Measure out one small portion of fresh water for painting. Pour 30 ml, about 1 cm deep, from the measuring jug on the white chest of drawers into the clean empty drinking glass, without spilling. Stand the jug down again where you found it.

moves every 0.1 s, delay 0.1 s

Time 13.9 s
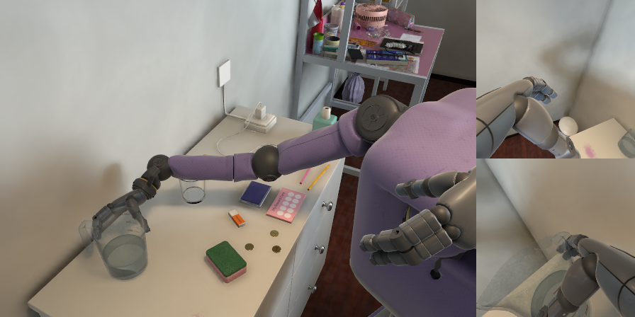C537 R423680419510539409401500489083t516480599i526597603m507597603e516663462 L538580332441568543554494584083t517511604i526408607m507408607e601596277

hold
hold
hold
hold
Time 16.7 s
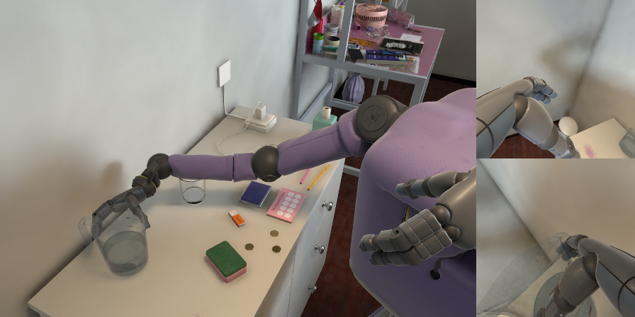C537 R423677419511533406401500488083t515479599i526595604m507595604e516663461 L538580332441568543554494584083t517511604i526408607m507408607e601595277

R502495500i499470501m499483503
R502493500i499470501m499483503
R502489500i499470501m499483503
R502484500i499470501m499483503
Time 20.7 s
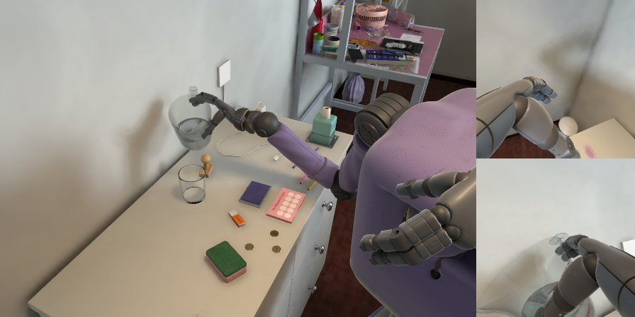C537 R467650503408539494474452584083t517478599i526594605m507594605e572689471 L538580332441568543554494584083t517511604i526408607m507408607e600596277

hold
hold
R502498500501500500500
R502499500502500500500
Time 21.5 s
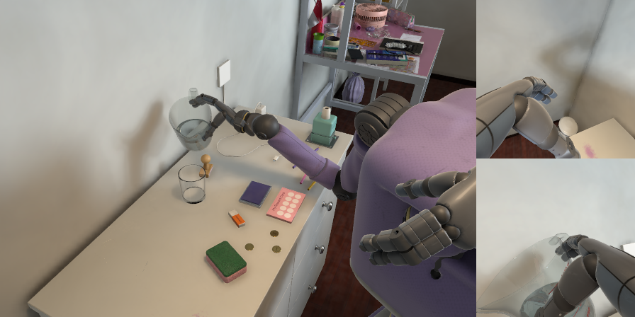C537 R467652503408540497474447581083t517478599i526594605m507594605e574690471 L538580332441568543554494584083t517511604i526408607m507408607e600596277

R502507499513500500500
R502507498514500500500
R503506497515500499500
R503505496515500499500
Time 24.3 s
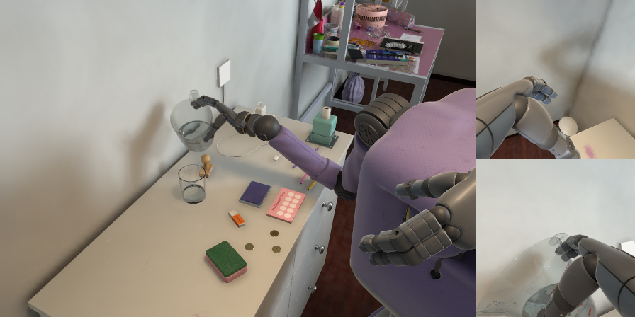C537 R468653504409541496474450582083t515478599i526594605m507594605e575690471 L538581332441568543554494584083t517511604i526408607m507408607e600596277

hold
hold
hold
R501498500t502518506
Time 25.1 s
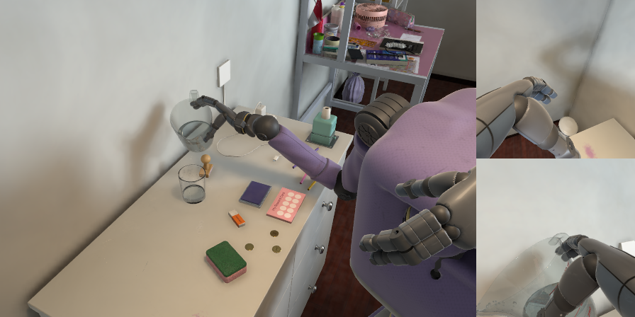C537 R467653504409541496474450582083t515478599i526594605m507594605e575690471 L538580332441568543554494584083t517511604i526408607m507408607e600596277

R502497499500500501500
R502496500
R502495500499499501500t503518506i499468500m499483502
R502493500497498500500
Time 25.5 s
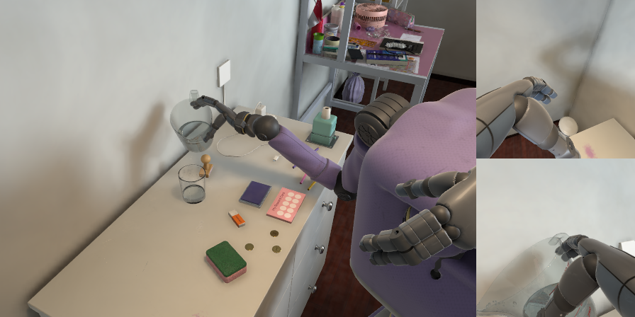C537 R467653504409540496474450583083t515478599i526594605m507594605e575690471 L538581332441568543554494584083t517511604i526408607m507408607e600596277

R502492498495497500500
R501491496494495500500
R500490493494492500500
R500489489493490500500
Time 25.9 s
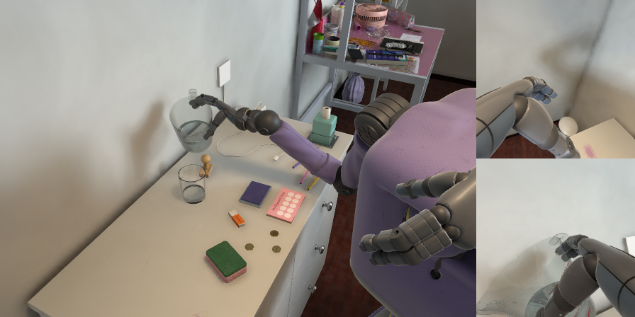C537 R467651502410540486468457584083t516478599i526594605m507594605e575688475 L538580332441568543554494584083t517511604i526408607m507408607e600596277

R499490486491488500500
R497490481491487500500
R495491476491487499500
R494492472490486498500
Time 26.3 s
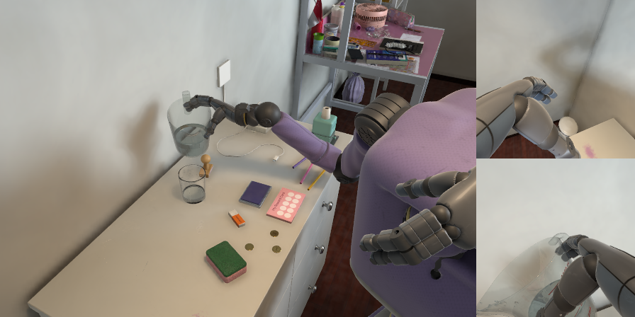C537 R465648494415538464452468582083t516478599i526594605m507594605e575684483 L538580332441568543554494584083t517511604i526408607m507408607e600596277

R492493470490486497500e491489514
R490495468491486497500e488489513
R488497467492486497500
R487498467493487496500
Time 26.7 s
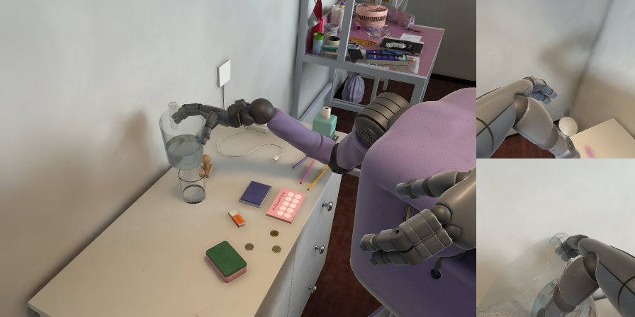C537 R461646479427535442434483573083t515478599i526594605m507594605e572679488 L538580332441568543554494584083t517511604i526408607m507408607e601596277

R486497467493487496500
R485497467494486496500
R484497467495486497500
R483498468496486497500
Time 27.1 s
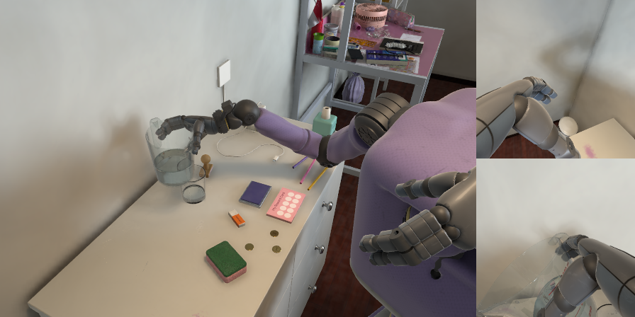C537 R454647464444533424419494558083t515478599i526594605m507594605e563675492 L538581332441568543554494584083t517511604i526408607m507408607e601596277

R482498467497486498500
R481498467499486499500e470482505
R480498467500486499500e469481503
R479501467500486500500e467482499
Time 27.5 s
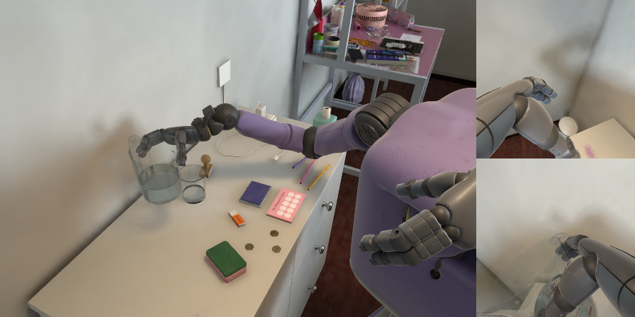C537 R445647449463533413408499539083t515478599i526594605m507594605e551669494 L538581332441568543554494584083t517511604i526408607m507408607e601596277

R478505468500487500500
R477511469500487500500t505518506i499468500m499482502
R477514470500486500500i499468500m499482502
R478518472500486500500i499468500m499482502
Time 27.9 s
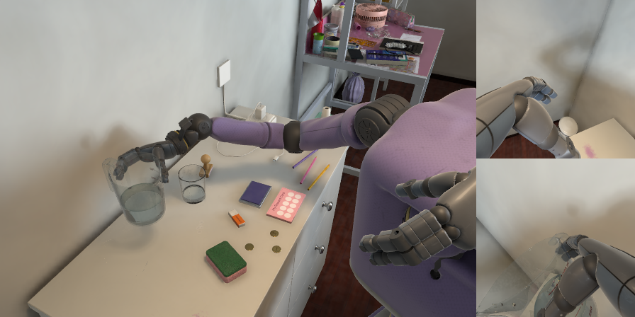C537 R435652434482533407402500519083t515478599i526594605m507594605e537662491 L538580332441568543554494584083t517511604i526408607m507408607e601596277

R480520474500486500500i499468500m499482502
R483523477500487500500i499468500m499482502
R486523481500489500500i499468500m499482502
R490522485500490500500i499468500m499482502
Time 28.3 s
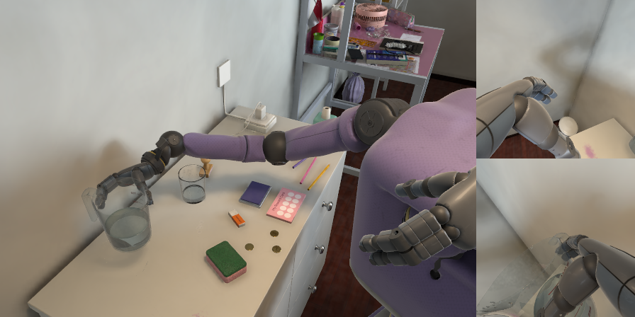C537 R426663424501534406400500499083t516478599i526594605m507594605e523662478 L538581332441568543554494584083t517511604i526408607m507408607e600596277

R492521488500492501500i499468500m499482502
R496521492500495501500i499468500m499482502
R499519496500497500500i499468500m499482502
R501516498i499468500m499482502
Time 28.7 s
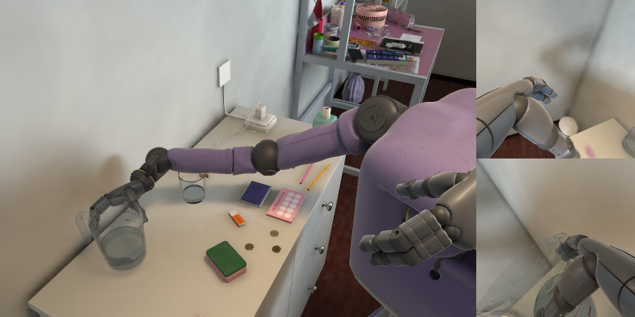C537 R422674420510534406401500489083t516478599i526594605m507594605e515661465 L538581332441568543554494584083t517511604i526408607m507408607e601596277

R501512499i499468500m499482502
R502508499i499468500m499482502
R502502500i499468500m499482502
R502501500i499468500m499482502
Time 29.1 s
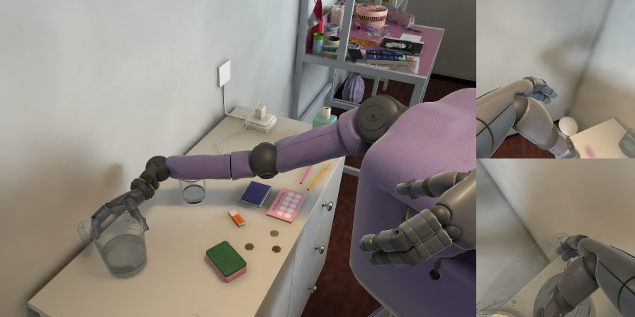C537 R422680420511534407401500488083t517478599i526594605m507594605e514660462 L538580332441568543554494584083t517511604i526408607m507408607e601595277

hold
R503500499500500500500
hold
R502499499
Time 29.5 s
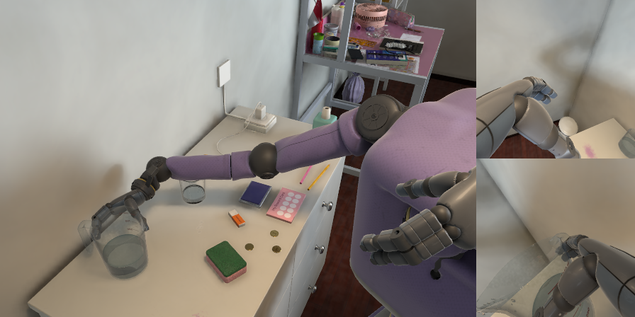C537 R422681420511534406401499489083t518478599i526594605m507594605e514660461 L538580332441568543554494584083t517511604i526408607m507408607e600596278

hold
R501500499t503516506i499476502m499487502
Rt499505502i500492501m500496501
R502499499t499499499i500501499m500501499
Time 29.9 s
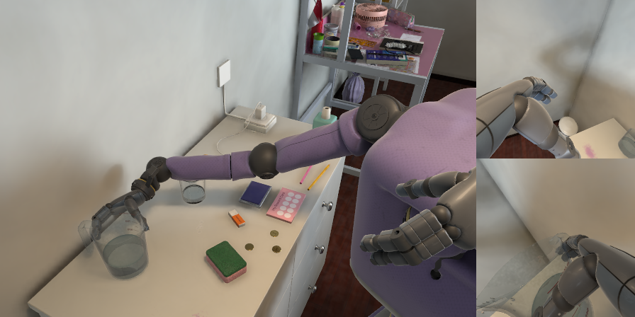C537 R422681420511534406401499488083t520478599i526594605m507594605e514660461 L538580332441568543554494584083t517511604i526408607m507408607e600596278

Rt499497498i500503498m500503498
Rt500495496i500504497m500504497
Rt497491490i500517488m500513491
Rt497492489i500517487m500514491
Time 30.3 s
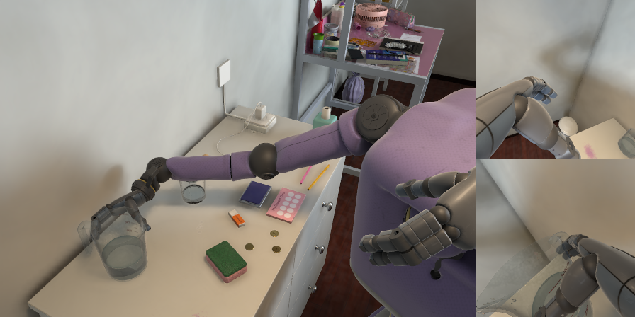C537 R422681420511534406401500488083t519474596i526599602m507599602e514660461 L538581332441568543554494584083t517511604i526408607m507408607e600596278

Rt498495490i500512491m500511492
Rt500497494i500504496
Ri500501499
Rt503497496
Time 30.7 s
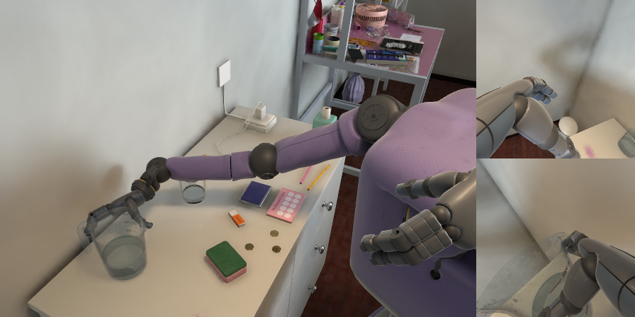C537 R422681420511534406401500488083t514470590i526613592m507613592e514660461 L538580332441568543554494584083t517511604i526408607m507408607e600596278

R502498500
R502498501t504497496
R503498505501500500500t504497496
R504498509502500500500t503498499
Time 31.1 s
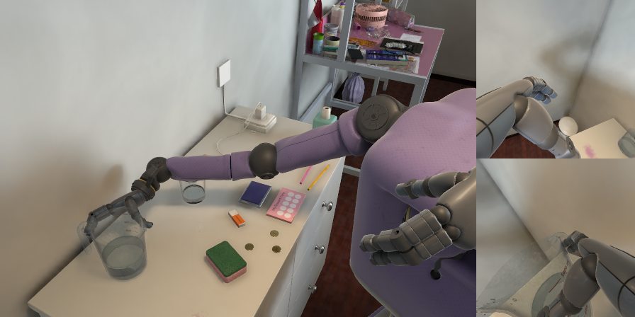C537 R422681420511534407401500488083t516470590i526613592m507613592e514660461 L538580332441568543554494584083t517511604i526408607m507408607e600596278

R505497514503500500500t501499500
R506497517504500501500
R507496519503501501500
R507495521501504500500
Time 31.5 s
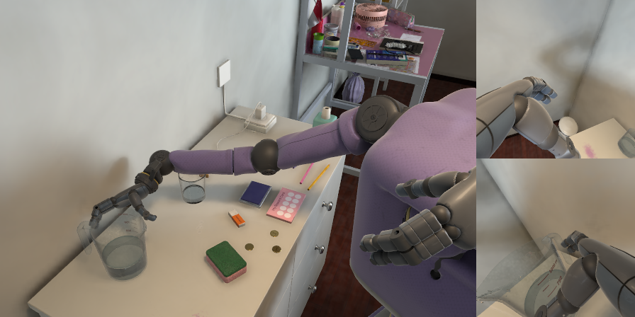C537 R424681427510539408401500489083t517469590i526613592m507613592e515660465 L538580332441568543554494584083t517511604i526408607m507408607e600596278

R508492521500508500500
R510487521501512500500
R513483520501515500500
R515481517500517500500
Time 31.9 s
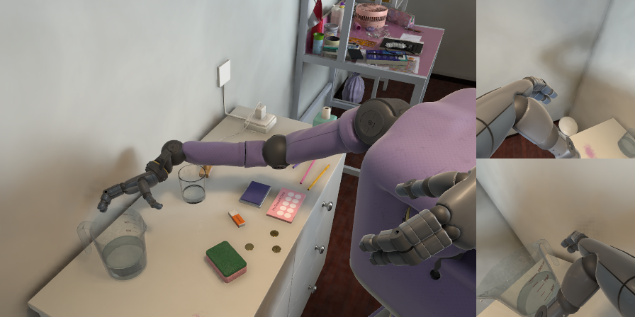C537 R427677436497540408400500503083t517469590i526613592m507613592e523664476 L538580332441568543555494584083t517511604i526408607m507408607e600596278

R514483512500516500500
R512485508500513500500e520492525
R508489504499509500500e512493516
R505494501e505497506
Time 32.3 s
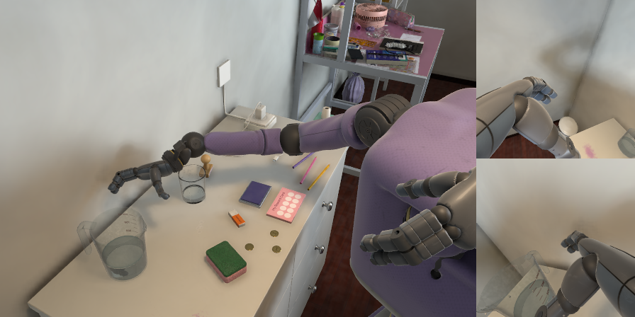C537 R431670441478540411403500524083t517469590i526613592m507613592e536663490 L538580332441568543554494584083t517511604i526408607m507408607e601596277

R503497500500501500500
hold
hold
hold
